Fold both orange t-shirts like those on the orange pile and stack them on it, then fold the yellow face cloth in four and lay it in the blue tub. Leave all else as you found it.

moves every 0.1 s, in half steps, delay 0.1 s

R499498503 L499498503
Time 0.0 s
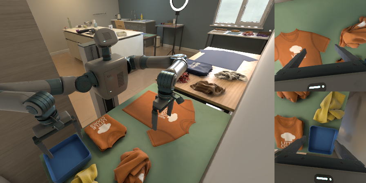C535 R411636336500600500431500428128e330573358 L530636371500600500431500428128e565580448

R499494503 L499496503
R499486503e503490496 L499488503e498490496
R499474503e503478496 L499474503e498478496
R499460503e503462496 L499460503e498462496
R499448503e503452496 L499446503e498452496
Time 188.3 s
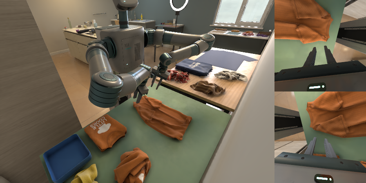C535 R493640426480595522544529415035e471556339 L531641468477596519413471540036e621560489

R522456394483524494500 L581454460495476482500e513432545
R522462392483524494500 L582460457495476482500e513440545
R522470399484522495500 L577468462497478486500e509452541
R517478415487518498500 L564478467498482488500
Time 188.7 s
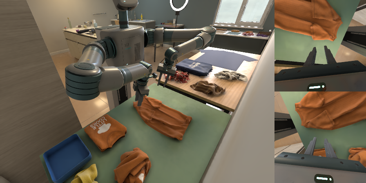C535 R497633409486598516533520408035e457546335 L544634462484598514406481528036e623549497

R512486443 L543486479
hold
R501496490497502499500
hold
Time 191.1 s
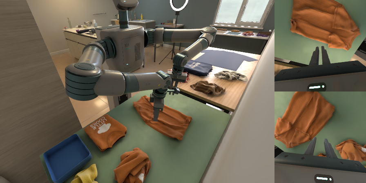C535 R524640381495600508485507401035e458546335 L559640439494600506403493523012e622550492

R576550456490544494500e555528513 L527550437492500493500e489530463
R574552459488544495500 L525552438492500493500e486526462
R572552460488546495500e544518510 L524552436492500493500e485530465
R573556467491546496500 L526556435
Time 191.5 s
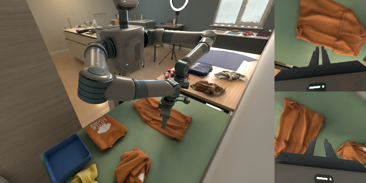C535 R536648373498600503461502408035e466551337 L563648429497600503403497523012e620554487

R572560469494546497500 L525562434495500496500
R563572477497542499500 L523570442
R548578483499536498500 L516578455
R527576492499526498500 L509574475
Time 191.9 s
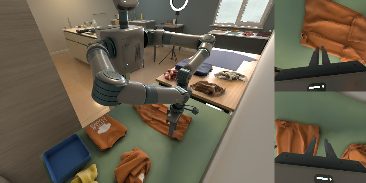C535 R548658368499600500439500421035e475557340 L568658418500600501403499523012e617561481

R512566498 L502566487
R503544501 L499544498
hold
hold
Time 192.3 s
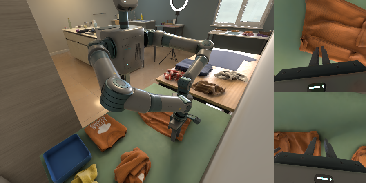C535 R551669367500600500431500428035e479565342 L569669415500600500403500524012e615568478

hold
hold
R499500503
R499504503 L501504502
R500510504 L501510502
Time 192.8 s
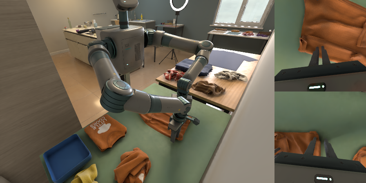C535 R551670367500600500431500428035e479565342 L569670415500600500403500523012e615569478

R501512502 L501512502
R501512502 L498510501
R501508502 L498508501
R499506503500500500489 L498506501
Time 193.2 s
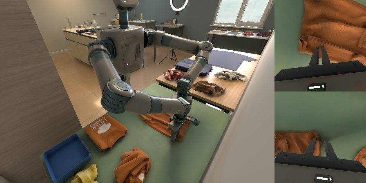C535 R552672367500600500431500428035e479567342 L569672415500600500403500523012e615570478

R500504504 L499508503
R504504507500500500485
R505504509 L498504501
R506504511500500500493
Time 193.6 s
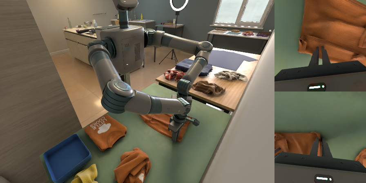C535 R552672367500600500431500428014e480567343 L569672415500600500403500524012e615571478

R507504512500500500493
R507504512500500500495
hold
hold
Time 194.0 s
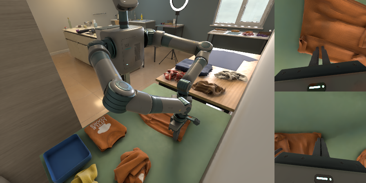C535 R553672368501600500431500428002e481567343 L569672415500600500403500524012e614571478

hold
hold
R496502500501498502500
R492498498
R487494493
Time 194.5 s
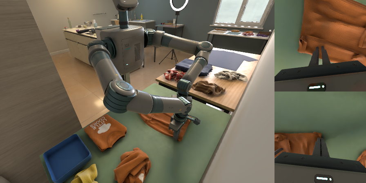C535 R554672369500600500431500428002e481568343 L569672415500600500403500524012e614571478

R484492488
R481492486
R481494483
R481496483
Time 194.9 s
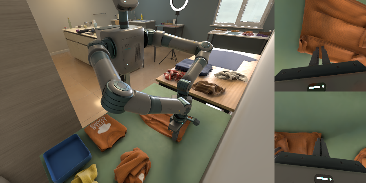C535 R551672367500600500431500427002e479567342 L569672415500600500403500524012e614571478

R480498481
R480500481
R480500481
R483500482
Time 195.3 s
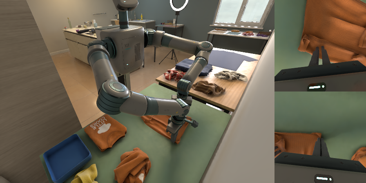C535 R548671364500600500431500427002e476567341 L569672415500600500403500524012e614571478

R487500484
R490500490
hold
hold
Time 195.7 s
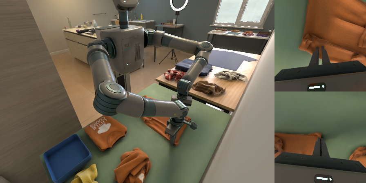C535 R546672362500600501431500427002e473567340 L569672415500600500403500524012e614571478

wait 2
R505498504
R509496509498500501500e520496507
R514496513
R515496515
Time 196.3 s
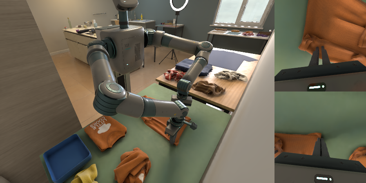C535 R547672362500600500431500427002e473567340 L569672415500600500403500524012e614571478

hold
hold
hold
hold
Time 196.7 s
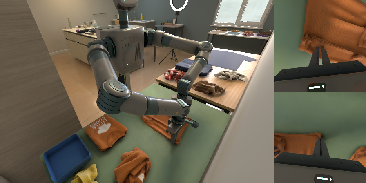C535 R549671363500600500431500427002e476566341 L569672415500600500403500524012e614571478

hold
L496478505500500500522
L493456508
L485432510500498500500
L475420514500492500500
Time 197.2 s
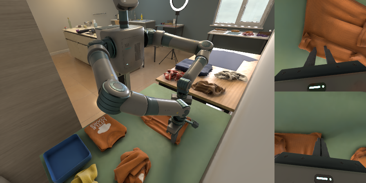C535 R549672363499600500431500427002e476566341 L568669415500600500403500524034e615569478

L457426513500480500500
L440440511500468500500
L416454505502458499500e479486457
L396462498502452499500e466494439
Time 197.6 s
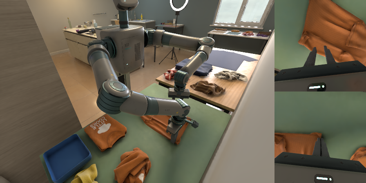C535 R549671363500600500431500427002e476566341 L562658417500600499401500512034e615563478

L379468491501450502500e453498423
L369474486501450502500
R499498503 L370480480500452500500
L373486477500452500500
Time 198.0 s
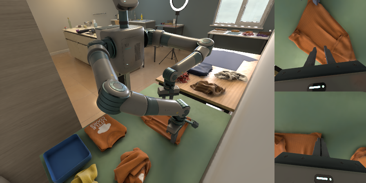C535 R549672363499600500431500427002e476566341 L543653415500600500401500485034e609562467

L387492473500452500500
L398500469501450502500
L411510467498450501500
L416522464498450501500
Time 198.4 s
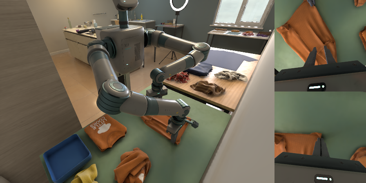C535 R549671363500600500431500427002e476566341 L525652410501600501409501460034e597566453

L421534461498450501500
L428540460498452501500e434544454
L439542463500458500500
L453536469498466501500
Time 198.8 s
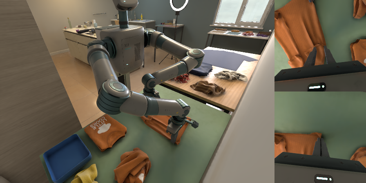C535 R549671363500600500431500427002e476566341 L513657404500600501423501436034e587572445

L471524481
L486512492498490501500
hold
hold
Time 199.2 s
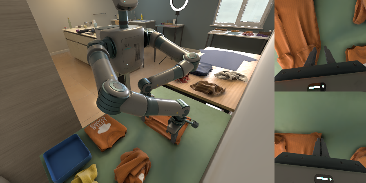C535 R549671363500600500431500427002e476566341 L508661400500600501431500428034e580577441

hold
L501516502
L500532500
L500548500
L498548501497500499500
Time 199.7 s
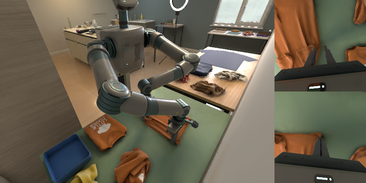C535 R549671363500600500431500427002e476566341 L508663400500600500431500428034e580578441

L498536501
hold
hold
hold
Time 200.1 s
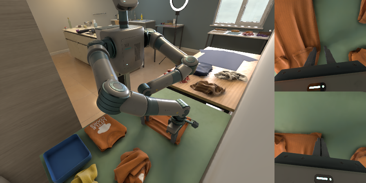C535 R549671363500600500431500427002e476566341 L508670400500600500431500428034e579582442

hold
L499500503
L499504503
L499510503
L501512502
